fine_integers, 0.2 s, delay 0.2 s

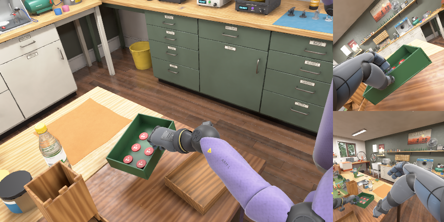R 474 -64 524, 2 76 -65, 90 28 35, 83, tips 17 -11 104, 26 92 107, 7 92 107. L 550 390 132, 43 -5 -90, -88 -24 -41, 0, tips 17 -33 105, 26 -47 106, 7 -47 106. Camera 124 791 711, 55 -57 -61, -77 -63 -10
47410,-6422,52385,-13333,-21324,-10040,8260,1667,-1083,10422,2632,9175,10656,718,9175,10656,55039,39018,13184,-22315,17736,-5492,0,1695,-3301,10473,2632,-4722,10625,718,-4724,10625

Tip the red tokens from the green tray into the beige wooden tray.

47454,-6434,52363,-13340,-21323,-10038,8260,1666,-1081,10422,2632,9174,10657,718,9174,10657,48023,34519,15359,-22895,18989,-9255,0,2089,-5962,9092,2632,-2723,9423,718,-3626,10024
